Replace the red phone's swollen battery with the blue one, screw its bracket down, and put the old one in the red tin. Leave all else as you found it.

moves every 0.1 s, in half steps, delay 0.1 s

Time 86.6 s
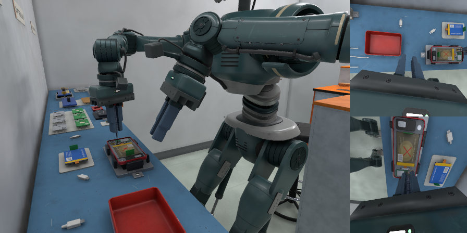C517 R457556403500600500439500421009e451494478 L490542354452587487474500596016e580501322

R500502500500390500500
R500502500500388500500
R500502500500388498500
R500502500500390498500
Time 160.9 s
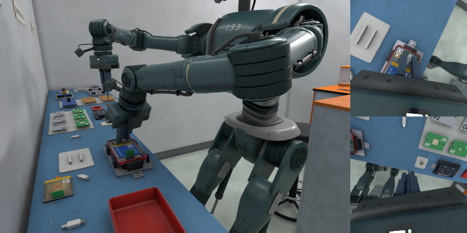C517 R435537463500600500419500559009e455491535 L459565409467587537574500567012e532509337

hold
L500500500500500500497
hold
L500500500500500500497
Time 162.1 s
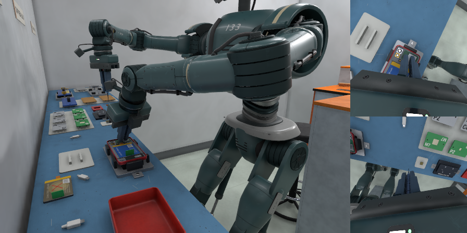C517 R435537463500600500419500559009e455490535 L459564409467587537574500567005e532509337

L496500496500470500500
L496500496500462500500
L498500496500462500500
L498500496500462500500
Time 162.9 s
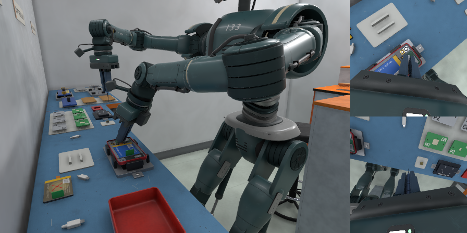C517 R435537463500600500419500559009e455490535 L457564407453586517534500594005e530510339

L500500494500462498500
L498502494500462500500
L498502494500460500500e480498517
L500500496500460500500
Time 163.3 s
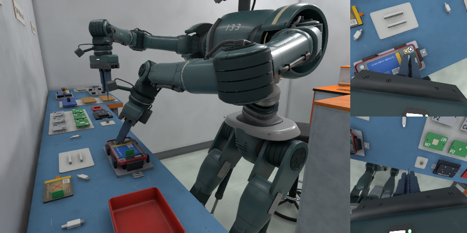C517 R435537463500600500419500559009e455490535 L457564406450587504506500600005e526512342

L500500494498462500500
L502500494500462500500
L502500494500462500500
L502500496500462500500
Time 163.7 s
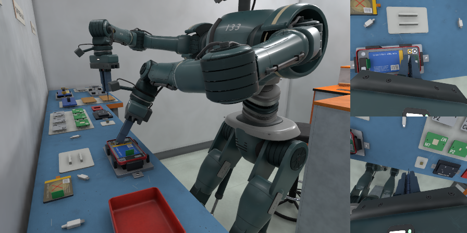C517 R435537463500600500419500559009e455490535 L457564405451587489477500597005e522512346

L502500496500464498500
L500500498500478500500
L500500500500492500500
L500502500
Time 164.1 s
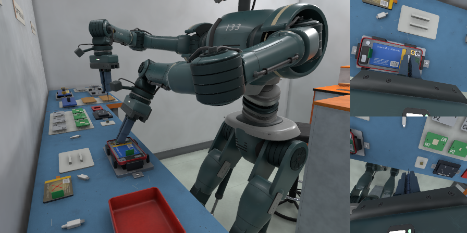C517 R435537463500600500419500559009e455490535 L458564404455587478454500589005e518514351

hold
hold
hold
hold
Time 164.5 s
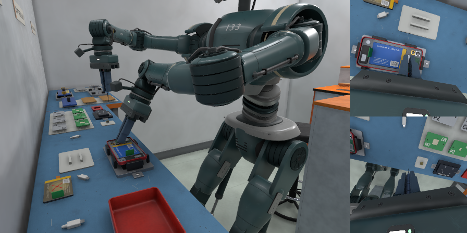C517 R435537463500600500419500559009e455490535 L458565404456587477454500589005e518514351

L500500500500500500510
L500500500500500500507
hold
hold
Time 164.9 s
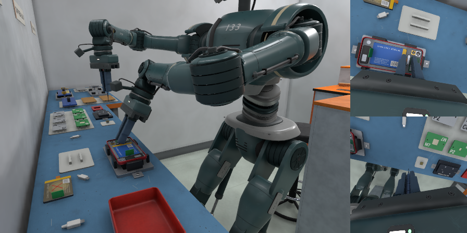C517 R435537463500600500419500559009e455490535 L458564404456587477454500589014e518514351

L500498500500500500513
L500494500
L500488500
L500480500
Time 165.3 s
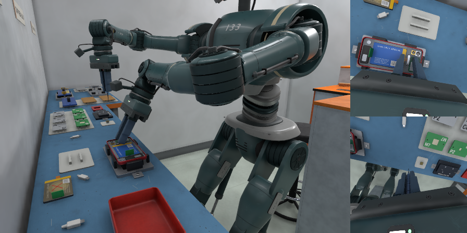C517 R435537463500600500419500559009e455490535 L458564404456587477454500589025e518513351

L500480500
L500484500
L500490500
hold
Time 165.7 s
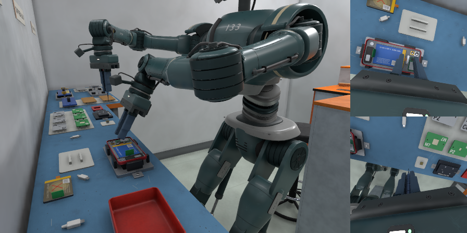C517 R435537463500600500419500559009e455490535 L458560404456587477454500589025e518512351

hold
hold
hold
hold
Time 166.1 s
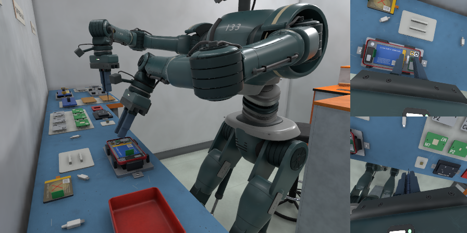C517 R435537463500600500419500559009e455490535 L458560404456587477454500589025e518511351

hold
hold
L500492500
L500482500
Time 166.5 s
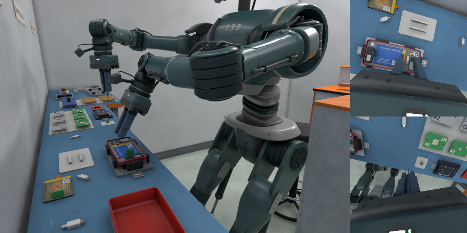C517 R435537463500600500419500559009e455490535 L458560404456587477454500589025e518511351

L500468498
L506462490500502500490
L523466463500504500500
R502500496 L540474435500508500500
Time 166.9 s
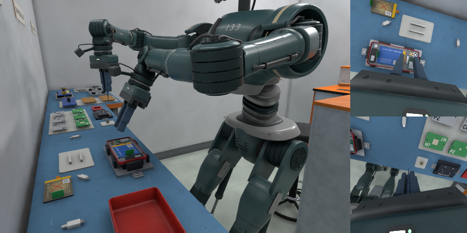C517 R435537463500600500419500559009e455490535 L458554403455587478455500589020e518508350

R507502480500498500500 L550480419500510500500
R515506462500494500500 L554484414500510500500
R520510439500490500500 L554484412500510500500e600480433
R528512423500488500500 L554484412500510498500
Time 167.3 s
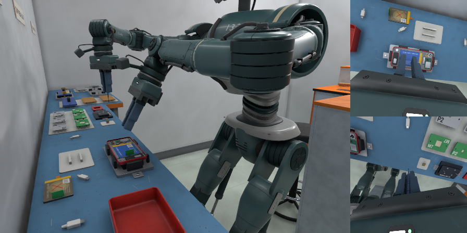C517 R436538458500600500418500557009e454490531 L468549387454586481461499592015e534506335

R534514411500486500500 L554484412500510498500
R533514407500486500500 L554484412500510500500
R533514405500486500500 L554484414500510500500
R535514405498486500500e492494412 L552484419500510500500
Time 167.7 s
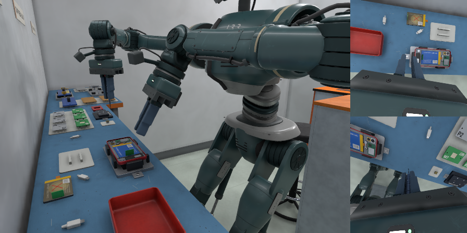C517 R443541440500600500413500549009e449491515 L480545368453587484468500595015e559503324

R533514407498486500500e497494410 L540488437500508500500
R533512407498486500500e502504412 L525490459
R533516407500486500500e507508408 L511496480500502500500
R532516411500486502500
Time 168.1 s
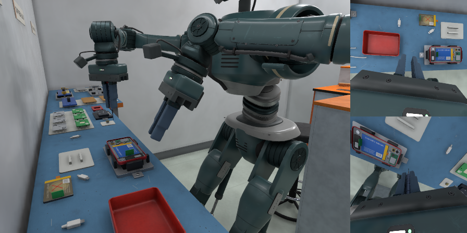C517 R451544420501600500408501539009e448491495 L489542355452587487473499596015e579501322

R526520429498488502500
R519526451498492500500
R507532476
R502534494
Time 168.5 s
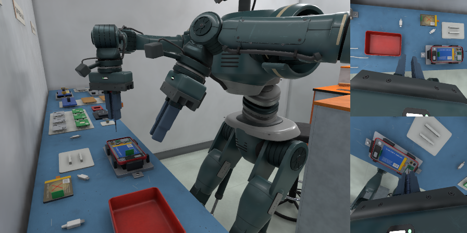C517 R456548404500600500405500531009e451493480 L490542354451587487474499597015e580501322

R500528500
R500518502
hold
hold
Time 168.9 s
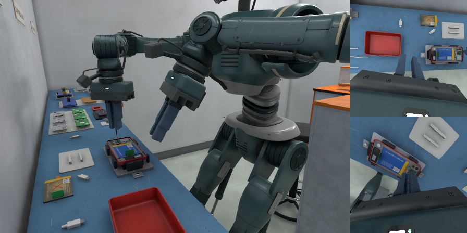C517 R457554403500600500405500531009e451496479 L489542354452587487474500597015e580501322

hold
hold
hold
hold
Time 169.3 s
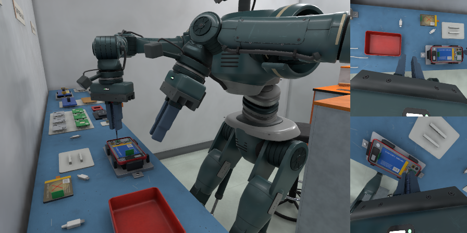C517 R457554404500600500405500531009e451496479 L489542354452587487474500597015e580501322

hold
hold
hold
hold
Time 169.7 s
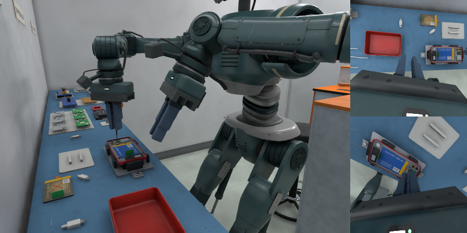C517 R457554404500600500405500531009e451496479 L489542354452587487474500597015e580501322

hold
hold
hold
hold
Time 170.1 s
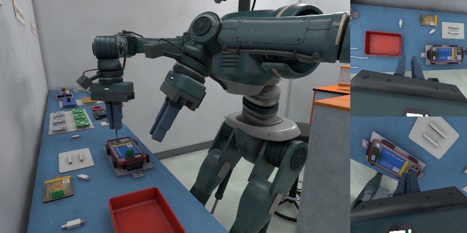C517 R457554404500600500405500531009e451496479 L489542354452587487474500597015e580501322

hold
hold
hold
R500502500500500502500
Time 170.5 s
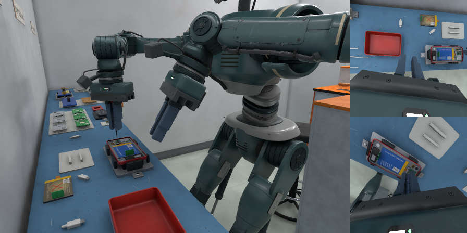C517 R457554404500600500405500531009e451496479 L489542354452587487474500597015e580501322

R500504500
R500504498500500502500
hold
R500502500
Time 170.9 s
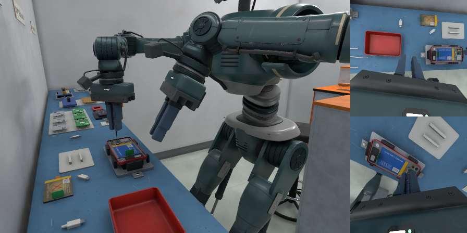C517 R456555403499600500405499531009e451496479 L489542354452587487474500597015e580501322

hold
R500502500
hold
hold
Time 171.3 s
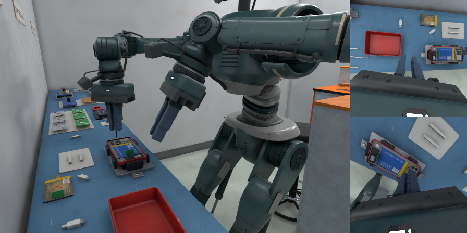C517 R456555403499600500405499531009e451496479 L489542354452587487474500597015e580501322

hold
hold
hold
hold
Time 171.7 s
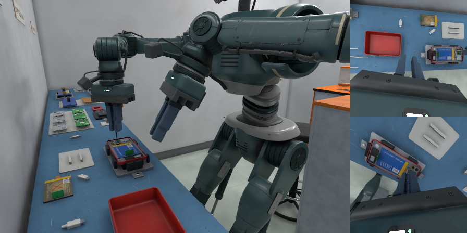C517 R456555403499600500405499531009e451496478 L489542354452587487474500597015e580501322

hold
hold
hold
hold
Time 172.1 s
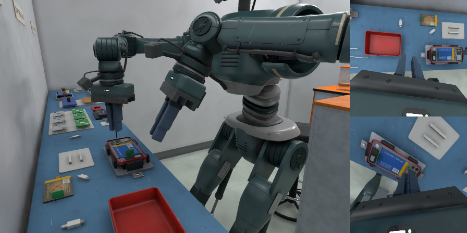C517 R456555403499600500405499531009e451496478 L489542354452587487474500597015e580501322

hold
hold
hold
hold
